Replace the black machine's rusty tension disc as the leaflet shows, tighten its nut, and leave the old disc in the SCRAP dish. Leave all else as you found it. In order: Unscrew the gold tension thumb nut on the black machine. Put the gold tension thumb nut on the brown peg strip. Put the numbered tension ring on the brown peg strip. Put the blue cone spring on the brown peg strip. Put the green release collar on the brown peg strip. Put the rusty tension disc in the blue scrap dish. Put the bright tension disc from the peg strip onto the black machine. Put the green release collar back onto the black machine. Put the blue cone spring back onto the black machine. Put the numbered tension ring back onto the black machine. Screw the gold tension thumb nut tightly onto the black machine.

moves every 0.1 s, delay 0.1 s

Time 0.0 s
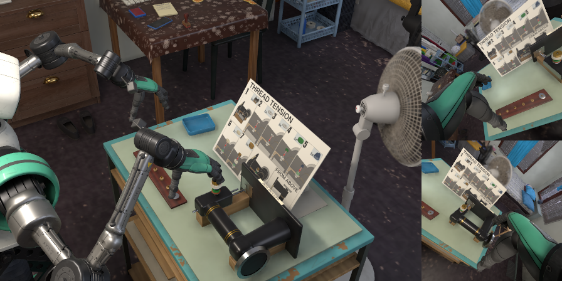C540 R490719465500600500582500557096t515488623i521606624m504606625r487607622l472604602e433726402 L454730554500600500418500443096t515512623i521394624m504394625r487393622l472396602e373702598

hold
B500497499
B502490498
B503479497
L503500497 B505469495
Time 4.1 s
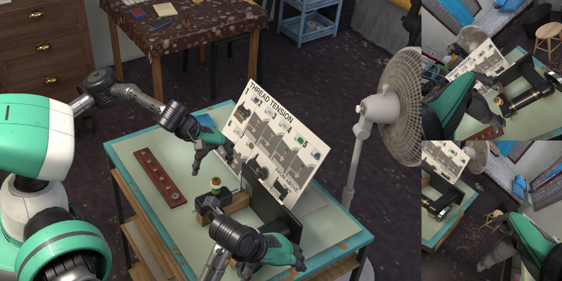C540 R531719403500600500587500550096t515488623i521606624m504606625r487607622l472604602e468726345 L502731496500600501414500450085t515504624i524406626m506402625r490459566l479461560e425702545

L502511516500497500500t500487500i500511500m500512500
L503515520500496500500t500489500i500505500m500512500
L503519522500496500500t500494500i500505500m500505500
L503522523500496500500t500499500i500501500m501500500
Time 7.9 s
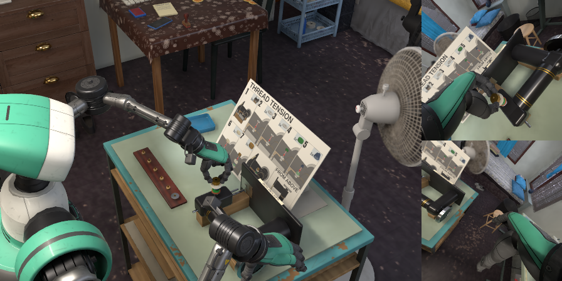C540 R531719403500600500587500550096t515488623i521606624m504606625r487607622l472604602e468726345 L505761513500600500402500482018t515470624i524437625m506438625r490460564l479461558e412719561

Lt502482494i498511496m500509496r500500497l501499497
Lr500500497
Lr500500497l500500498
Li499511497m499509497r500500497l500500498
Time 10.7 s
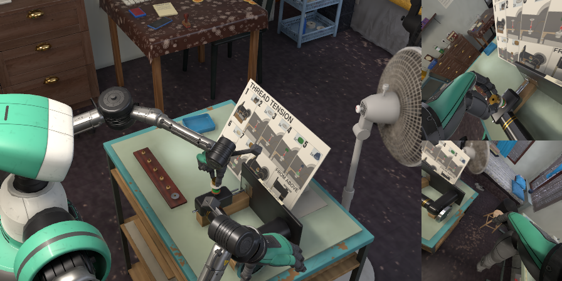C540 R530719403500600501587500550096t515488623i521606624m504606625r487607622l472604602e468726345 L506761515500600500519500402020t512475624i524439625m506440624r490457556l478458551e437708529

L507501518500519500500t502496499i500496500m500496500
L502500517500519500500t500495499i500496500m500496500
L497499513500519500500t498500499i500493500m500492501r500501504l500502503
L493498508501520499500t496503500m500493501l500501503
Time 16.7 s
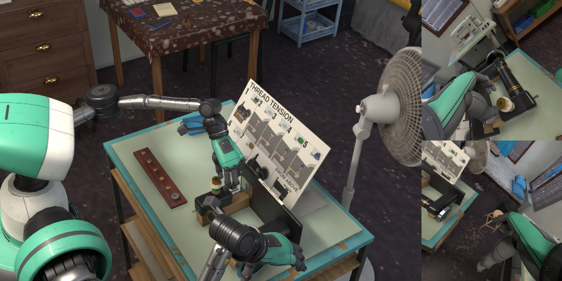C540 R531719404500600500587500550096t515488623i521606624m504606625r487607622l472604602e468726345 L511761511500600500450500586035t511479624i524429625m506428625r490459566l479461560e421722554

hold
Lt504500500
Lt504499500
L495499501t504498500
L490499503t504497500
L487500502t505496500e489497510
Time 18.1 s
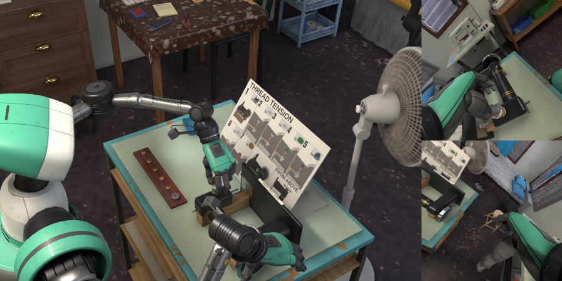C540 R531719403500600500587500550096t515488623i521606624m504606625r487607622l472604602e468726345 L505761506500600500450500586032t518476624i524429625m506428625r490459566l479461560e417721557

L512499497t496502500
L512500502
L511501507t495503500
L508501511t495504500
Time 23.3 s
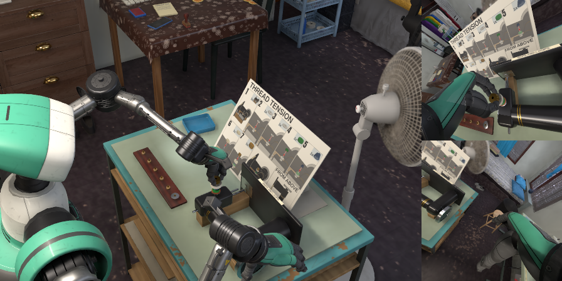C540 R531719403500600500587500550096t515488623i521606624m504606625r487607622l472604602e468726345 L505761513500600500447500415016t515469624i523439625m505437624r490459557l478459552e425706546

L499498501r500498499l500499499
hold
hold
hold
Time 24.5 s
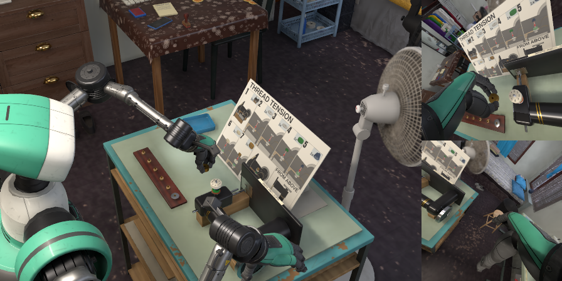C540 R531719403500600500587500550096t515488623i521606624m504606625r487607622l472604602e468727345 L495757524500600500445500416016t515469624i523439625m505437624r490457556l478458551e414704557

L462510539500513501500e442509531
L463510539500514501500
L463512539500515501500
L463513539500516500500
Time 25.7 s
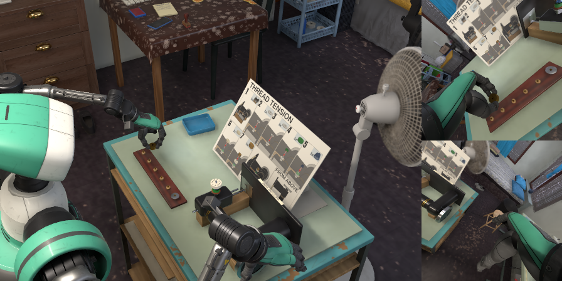C540 R531719403500600500587500550096t515488623i521606624m504606625r487607622l472604602e468726345 L451778570500600500406500466016t515469624i523439625m505437624r490457556l478458551e343722568

L494520507501511500500
L497513503501508500500
L499506501500504500500
hold
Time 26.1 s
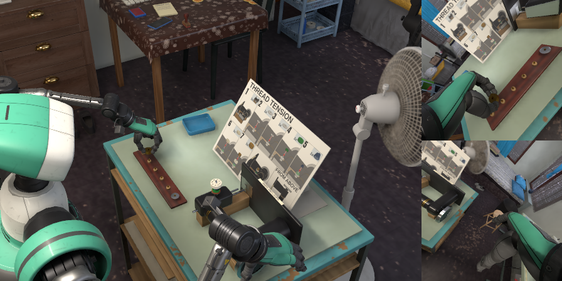C540 R531719403500600500587500550096t515488623i521606624m504606625r487607622l472604602e468726345 L447787574500600500402500481016t515469624i523439625m505437624r490457556l478458551e340724567

hold
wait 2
L500504498500501500500
L500509497
L500515498
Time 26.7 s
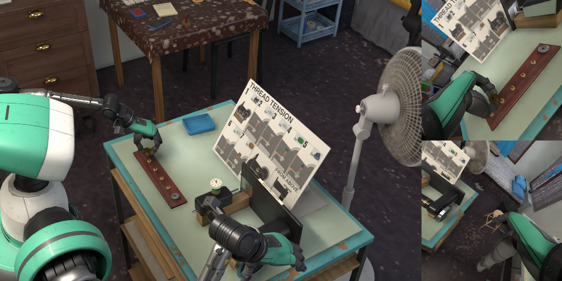C540 R531719403500600500587500550096t515488623i521606624m504606625r487607622l472604602e468726345 L447788574500600500402500482016t515469624i523439625m505437624r490457556l478458551e340724567

L500517499t501486496i499507498m500507497
L500515500t500495499i500502499m500502499
L500509500t500501500i500499500m500499500
L499504500t500501500i500499500m500499500
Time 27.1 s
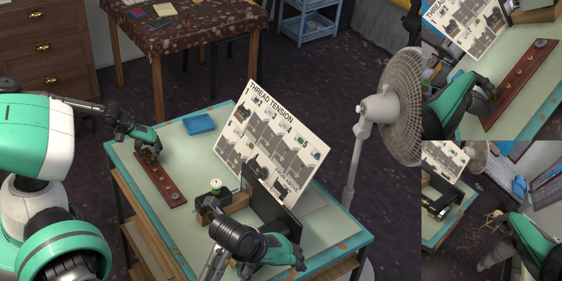C540 R531719403500600500587500550096t515488623i521606624m504606625r487607622l472604602e468726345 L447794573500600500402500483016t514469624i523439625m505437625r490457556l478458551e341724567

Lt500502500i500498500m500498500
Lt500502500i500498500m500498500
L500500500t500504500i500496500m500496500
Lt500503500
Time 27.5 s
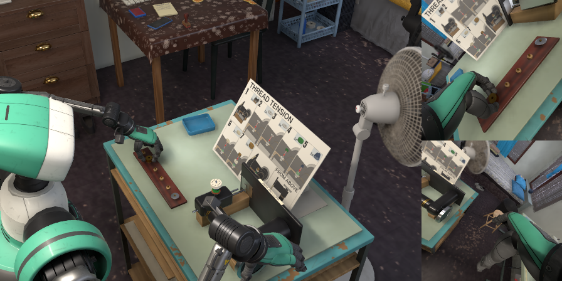C540 R531719403500600500587500550096t515488623i521606624m504606625r487607622l472604602e468726345 L447795573500600500402500483021t514472624i524436625m505434625r490457556l478458551e341724568

Li500496500r500502504l500502503
Lt501501500i500497500m501499500r500501504
Lt501501500r500502507l501502506
L500498500t501503500i500497500m501497500l501501503
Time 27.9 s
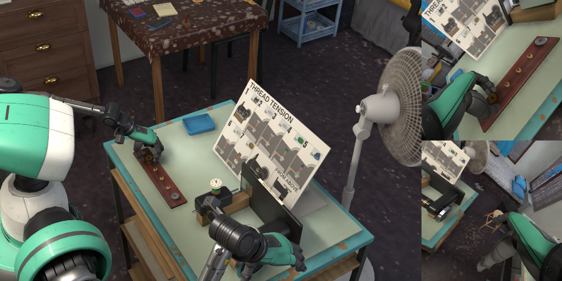C540 R531719403500600500587500550096t515488623i521606624m504606625r487607622l472604602e468726345 L447796573500600500402500482028t514474624i524432625m506431625r490459559l478460553e341724568

L500494500t500507500i500493500m500494500r500500504
L500487500i500494500r500500502l500500502
L502475497r500500502
L506464494
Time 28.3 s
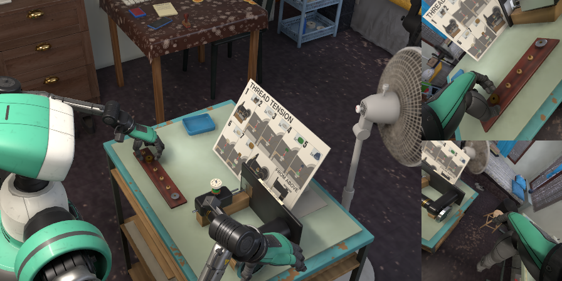C540 R531719403500600500587500550096t515488623i521606624m504606625r487607622l472604602e468726345 L447793573500600500402500483039t515480624i524426625m506426625r490459564l478461556e341724567

L514458486r500500502l500500502
L521459478
L528463471e528489511
L532468467l501500501e536484512
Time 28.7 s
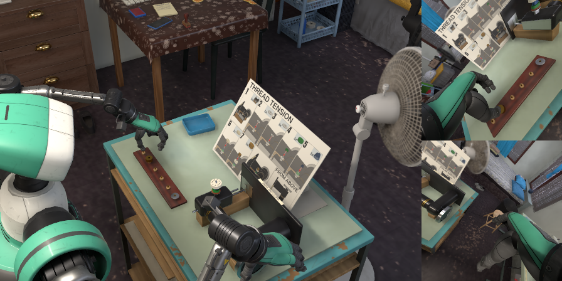C540 R531719403500600500587500550096t515488623i521606624m504606625r487607622l472604602e468726345 L452777568500600500402500482041t515482624i524425625m506425625r490459566l478461559e344722569

L534473465
L535478463
L537481462
L537483462
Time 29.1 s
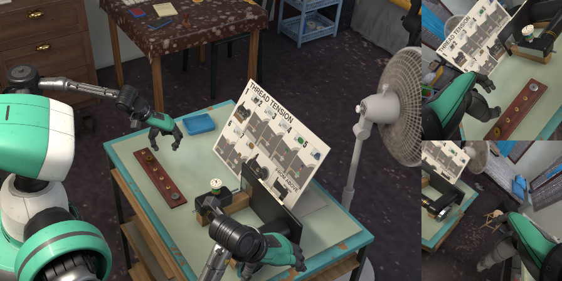C540 R531719403500600500587500550096t515488623i521606624m504606625r487607622l472604602e468726345 L466765553500600500402500482041t515482624i524425625m506425625r490459566l479461560e360716573

L537485461
L537487460e551483493
L538490460e550484488
L538491461e550486484
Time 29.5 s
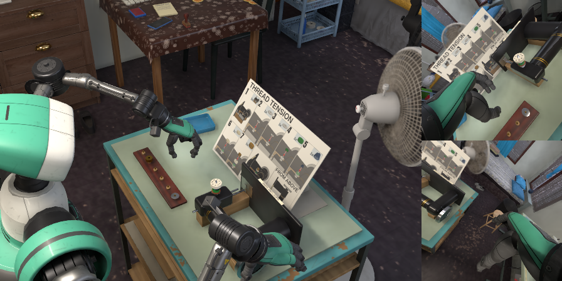C540 R531719404500600500587500550096t515488623i521606624m504606625r487607622l472604602e468726345 L482759537500600500402500482041t515482624i524425625m506425625r490459566l479461560e382709572

L537493462
L534496464
L529499469
L523501476
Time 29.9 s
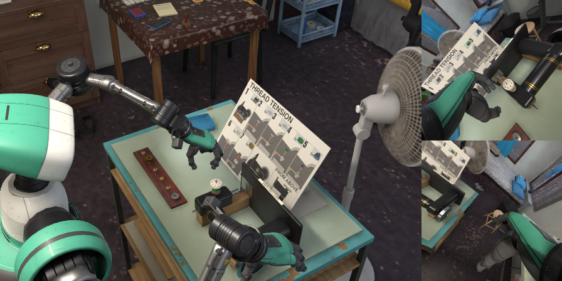C540 R531719403500600500587500550096t515488623i521606624m504606625r487607622l472604602e468726345 L498756521499600500402499482041t515482624i524425625m506425625r490459566l479461560e402705564

L515503485
L508504492
L503503497
hold
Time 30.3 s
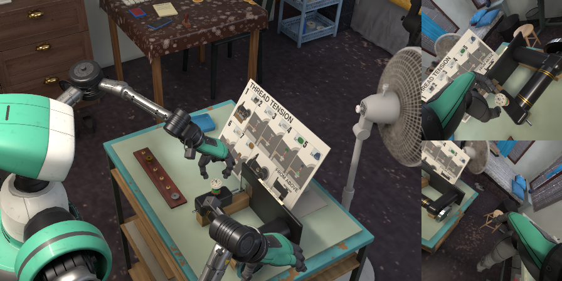C540 R531719403500600500587500550096t515488623i521606624m504606625r487607622l472604602e468726345 L505758514500600500402500482041t515482624i524425625m506425625r490459566l479461560e411705559

hold
hold
hold
L500504500e501499499
L500509500
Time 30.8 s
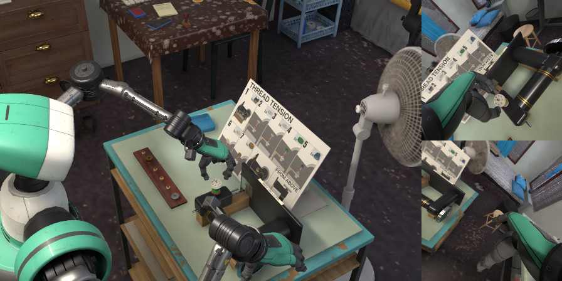C540 R531719403500600500587500550096t515488623i521606624m504606625r487607622l472604602e468726345 L505758513500600500402500482041t515482624i524425625m506425625r490459566l479461560e411705559

L500513500
L500515500t500498500i500502500m500502500
L500513501t500492500i500508500m500508500
L499509501t500498500i500503500m500502500
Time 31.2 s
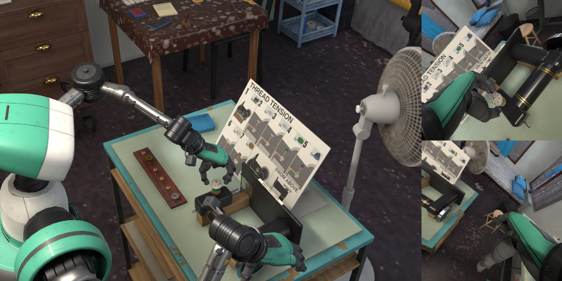C540 R531719403500600500587500550096t515488623i521606624m504606625r487607622l472604602e468726345 L505764513500600500402500482040t515481624i524426625m506426625r490459566l479461560e411707559

Lt500495500i500502500m500501500r500500499l500500499
Lt500500501i500502500m500501500l500501500
L500500499t500497500i500505500m500504500
Lt500496500
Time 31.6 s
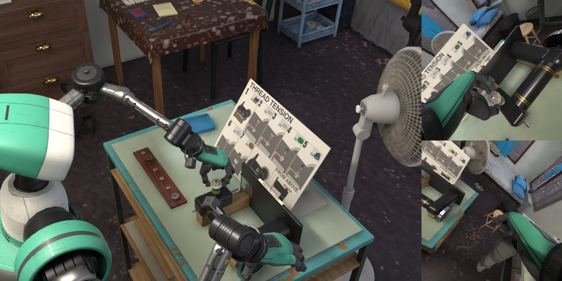C540 R531719403500600500587500550096t515488623i521606624m504606625r487607622l472604602e468726345 L505765514500600500402500482031t515476625i524430625m506430625r490459566l479461559e411708560

L500500500t500494500i500504500m500504500
Lt501497500i500501500m500501500l500499500
Lt501492498i499504499m500502499r500500499l500499498
Lt502487496i499507498m500504498r500500497l501500497
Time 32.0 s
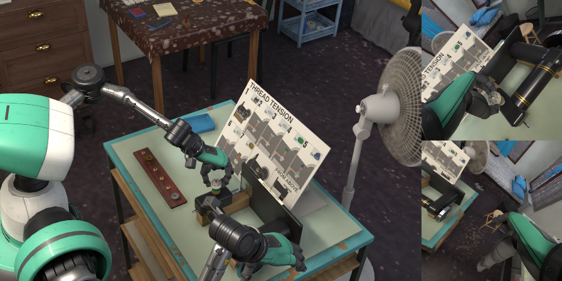C540 R531719403500600500587500550096t515488623i521606624m504606625r487607622l472604602e468726345 L505765513500600500402500482028t515475625i524432626m506433625r490459566l479461560e411708560

Lt501490497i499506498l501500497
Lt501490498i499507498r500500497l501499497
L500498500m500504499r500500497l501500497
L500494500l500500498
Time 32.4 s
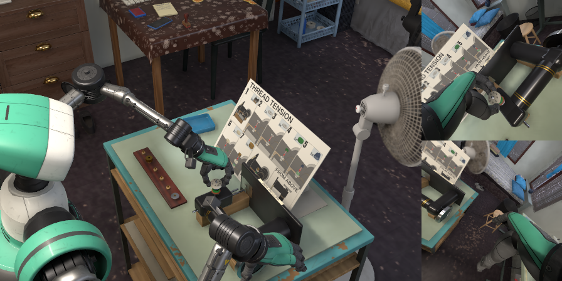C540 R531719403500600500587500550096t515488623i521606624m504606625r487607622l472604602e468726345 L505765513500600500402500482026t515474624i524433625m506433624r490459562l479460556e411708560

L500488500r500500497l500500498
L499483501e497492500
L496481503r500499497l500499498e494488501
L489486510
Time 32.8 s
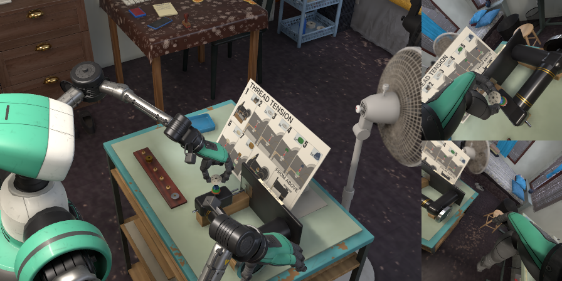C540 R531719403500600500587500550096t515488623i521606624m504606625r487607622l472604602e468726345 L505760514500600500402500482026t515474624i524433625m506433625r490460559l479460553e411706560

L480493519
L471499528r499499498l500499499
L465504534
L462508536
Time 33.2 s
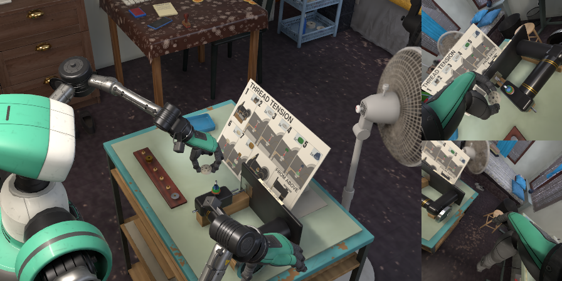C540 R531719403500600500587500550096t515488623i521606624m504606625r487607622l472604602e468726345 L496758523501600500402501482026t515474624i524433625m506433625r490458557l478459552e402705565

L461510537t502487497i499508498m500505499r500499499l500499499e450509517
L462513537t502486496e449509513
L463514536t502485496i499509498
L463517535t501488497i499508498
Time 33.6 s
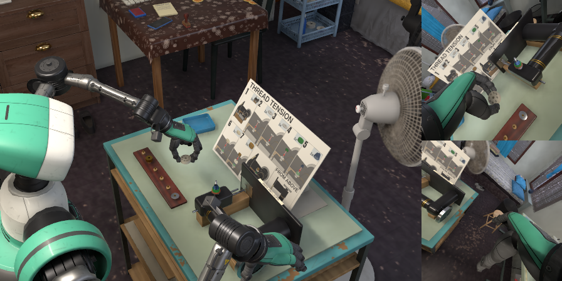C540 R531719403500600500587500550096t515488623i521606624m504606625r487607622l472604602e468726345 L480762538501600500402501482025t515474624i524433625m506433625r490457556l478458551e381710572

L463519535t501491498i499507499m500504499
L464522535
L466525533
L469529529
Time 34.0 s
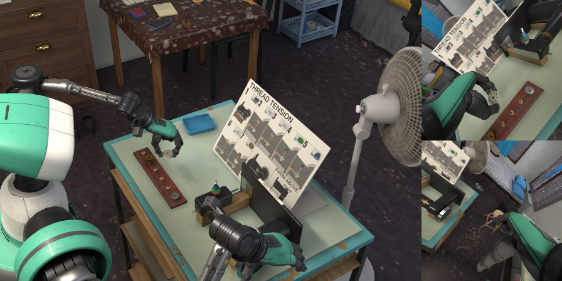C540 R531719403500600500587500550096t515488623i521606624m504606625r487607622l472604602e468726345 L464771553501600500402501482026t515474624i524433626m506433625r490457556l478458551e360717573

L473531525500500501500
L481530518
L488527512
L495519506
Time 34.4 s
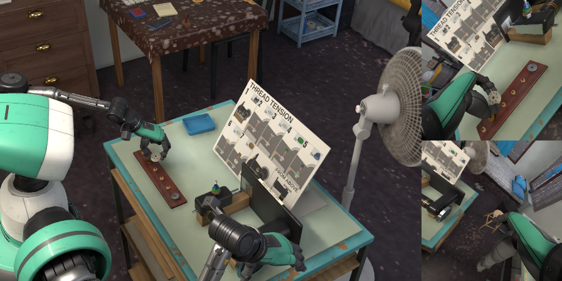C540 R531719403500600500587500550096t515488623i521606624m504606625r487607622l472604602e468726345 L454784562500600500402500483026t515474624i524433626m506433625r490457556l478458551e347722570

L498512502
L500506500
hold
hold
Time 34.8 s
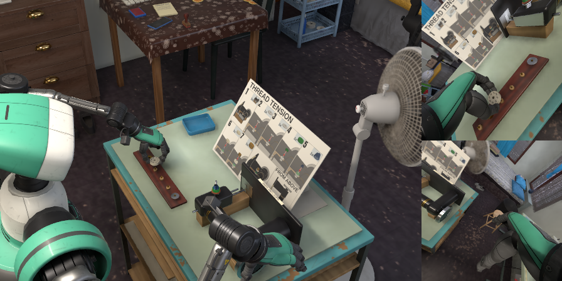C540 R531719403500600500587500550096t515488623i521606624m504606625r487607622l472604602e468726345 L453788563500600500402500483026t515474624i524433626m506433625r490457556l478458551e347723570

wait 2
L500504500
L499509500
L499515500t503490498
L500517500t502493499i499505499m500503499
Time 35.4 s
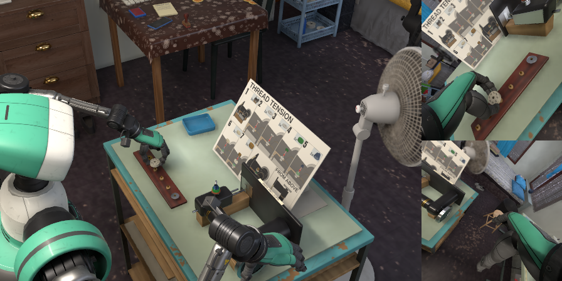C540 R531719403500600500587500550096t515488623i521606624m504606625r487607622l472604602e468726345 L453791563500600500402500483026t515474624i524433626m506433625r490457556l478458551e347723570

L500514500t500497500i500502500m500501500
L500509500t499500500i500499500m500499500
Lt499501500i500499500m500498500
Lt500502500i500498500m500498500
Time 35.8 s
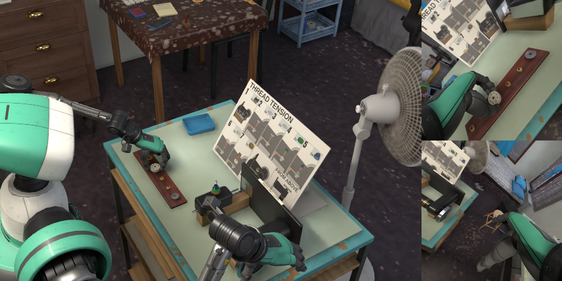C540 R531719403500600500587500550096t515488623i521606624m504606625r487607622l472604602e468726345 L453796563500600500402500483028t515475625i524432626m506433625r490457556l478458551e348724570

Lt500502500i500497500m500497500
Lt500505500i500493500m500494500r500501502l500501501
Li500495500r500503503
Lr500502506l500501504
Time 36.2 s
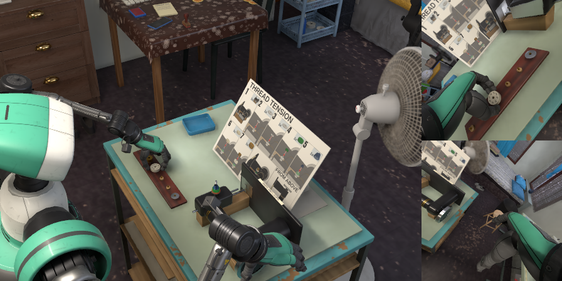C540 R531719403500600500587500550096t515488623i521606624m504606625r487607622l472604602e468726345 L453796563500600500402500483036t514479625i524427626m506428625r490458557l478458551e348724570

Li499500499r500501504l501502506
Lt501500500r500500503
L500499500t501495500i500506500m500503500r500500505l501501505
L500494500t501494500i500505500m500505500
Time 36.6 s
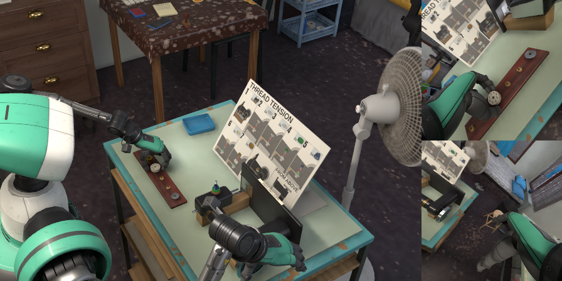C540 R531719403500600500587500550096t515488623i521606624m504606625r487607622l472604602e468726345 L453796563500600500402500483039t515481625i524426625m506426625r490460562l478461557e348724570

L500486499i500505500m500505500
L502474498t500497499m500501499
L505463495t500493498i500504499m500503499r500500499l500500499
L512457488t500498500i500501500m500501500r500500501l500501500
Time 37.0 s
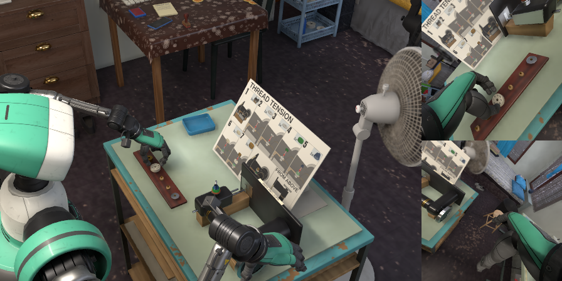C540 R531719403500600500587500550096t515488623i521606624m504606625r487607622l472604602e468726345 L454788562500600500402500483028t515474624i524431625m506430625r490460566l479461559e347723570

L520456480t500496500i500502500m500503500r500500499l500500499e520486507
L528460473500500500500t500493498i499503499m500504499r500500497l501500497
L532465470t500503500i500499500m500500501r500500501l500500501
L535472466m500499501r500500501
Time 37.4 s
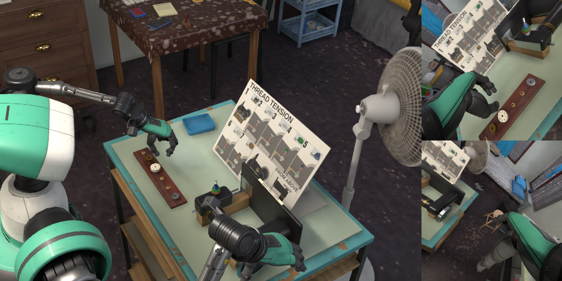C540 R531719403500600500587500550096t515488623i521606624m504606625r487607622l472604602e468727345 L463771553500600500402500482018t516468623i523435625m506434624r490460564l479461557e355718572

L537476464l500500502
L538479463
L538482463
L539486462e552484489
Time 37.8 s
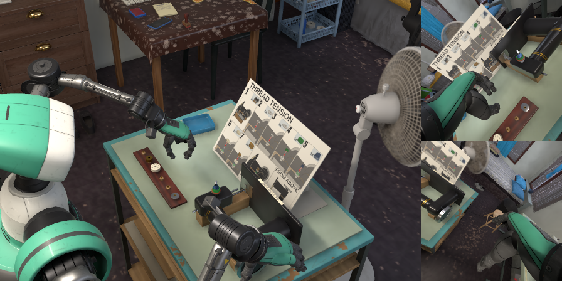C540 R531719403500600500587500550096t515488623i521606624m504606625r487607622l472604602e468726345 L479761539500600500402500482027t515474624i524432625m506433625r490460566l479461560e375711573

L539488461e551484485
L538491462e547488481
L536494465e544492480
L532497470e536494481
